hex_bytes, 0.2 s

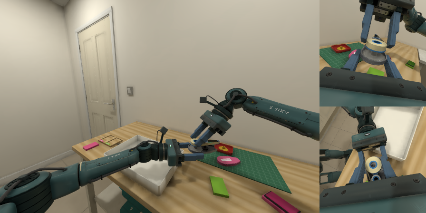R 142 207 383, -64 77 0, -2 -2 100, 41. L 148 256 384, 100 0 5, 5 2 -100, 59. Base. Camera 389, 0 19 98, 100 0 0

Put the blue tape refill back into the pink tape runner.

7E27F3816800800800A4D8008008008008008008E0800800800
